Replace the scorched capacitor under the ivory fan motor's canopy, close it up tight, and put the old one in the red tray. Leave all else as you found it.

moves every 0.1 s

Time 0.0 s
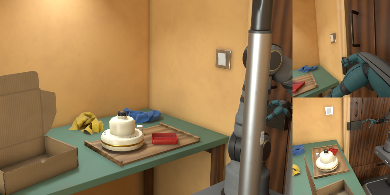C514 R609601586428549549532461586081t513490603i518589604m503590605e581540515

R500500501
B504500500
B514500500
B529500500
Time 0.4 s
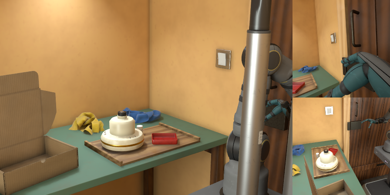C514 R608600587428549549533461586081t513490603i518589604m503590605e580540517

B544500500
B555501501
B562501501
B565501501
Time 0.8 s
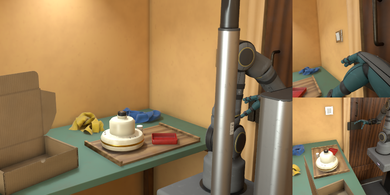C514 R592601606428549549532461586081t513490603i518589604m503590605e567540533

B564500500
B559500500
B550500500
B539500501
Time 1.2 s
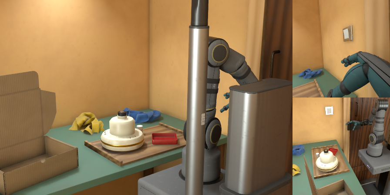C514 R578601624428550549532461586081t513490603i518589604m503590605e552540551

B525500500
hold
hold
hold
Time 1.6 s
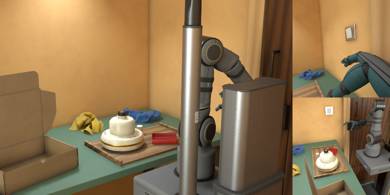C514 R576601626428549549532461586081t513490603i518589604m503590605e549540556

hold
hold
R499499501
R500493501e500493500
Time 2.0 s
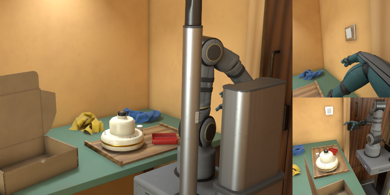C514 R576600626428549549532461586081t513490603i518589604m503590605e549540556

R500484501e500484500
R500476501e500476500
R499473501e500474500
R499476501e501474501
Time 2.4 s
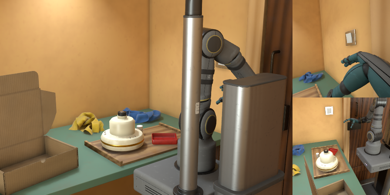C514 R576594626428549549532461586081t513490603i518589604m503590605e548533556

R499483501e501481501
hold
hold
hold
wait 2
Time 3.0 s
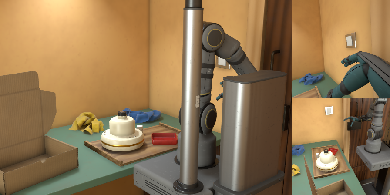C514 R576589626428549549532461586081t513490603i518589604m504590605e549528556

Ri501500500m501500500
Ri502500500
Rm502500500
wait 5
R499500501499500501500
R496501502497499502500
R492502503495497504500
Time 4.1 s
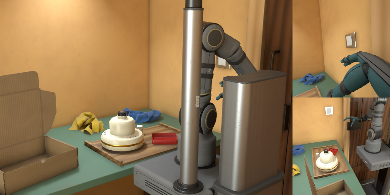C514 R575589626428549548532463587081t513490603i520589604m506590605e549528556

R487503504492495507500
R483504504488493510500
R479505504484492512500
R475506504480491514500
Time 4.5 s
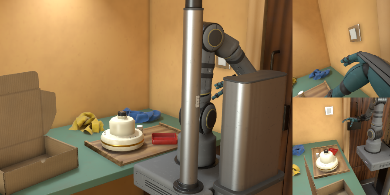C514 R570591627419546536529477593081t513490603i520589604m506590605e548528557

R472508504476491514500
R470509504472491514500
R468510504468492514500
R468511503465494512500
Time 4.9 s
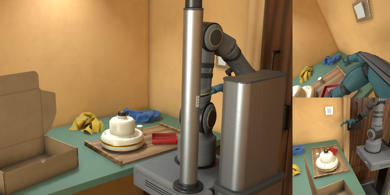C514 R559594628409539513520512597081t513490603i520589604m506590605e548528557

R468513502462495510500
R468514502460498506500e500500499
R470514502459501503500e501500499
R471515502458504499500e500500499
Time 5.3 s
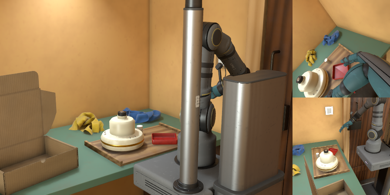C514 R548598627405531493513557581081t513490603i520589604m506590605e548528558

R474515503459507494500e499500501
R477516504461510490500e498500501
R479514507465513485500e498500500
R482513508469516482500e498500500
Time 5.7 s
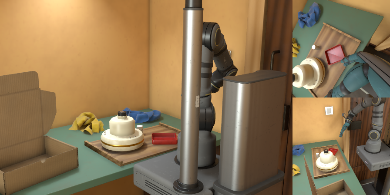C514 R541603628407533487523584549081t513490603i520589604m506590605e547528558

R484511512475519480500e499500500
R486508514480522479500e499500500
R486505517486523478500e499500500
R487501519491524478500e499500500
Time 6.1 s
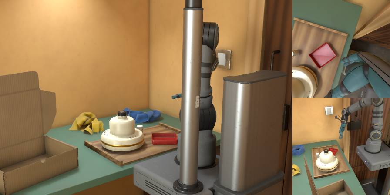C514 R535608633416555496554583511081t513490603i520589604m506590605e547528558

R486499518496523478500e499500500
R480498515500516476500e498500501
R468498510505503472500e495500503
R454496508510490469500e492500505
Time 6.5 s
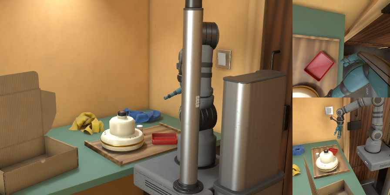C514 R529608639436577510577564497081t513490603i520589604m506590605e546528559

R444492507515481470500e490500505
R437487505518475473500
R433484501520472477500
R432482497521471481500
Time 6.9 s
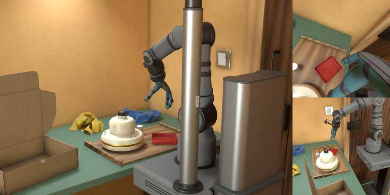C514 R509605640463592513590532529081t513490603i520589604m506590605e542528561

R434482493520473485500
R440482490519476490500
R448484489516480493500
R457486489513484496500
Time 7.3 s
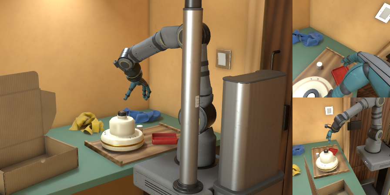C514 R488599638472593525580508560081t513490603i520589604m506590605e538529560

R468489490510488497500
R479493493506492499500
R490497497503496500500
hold
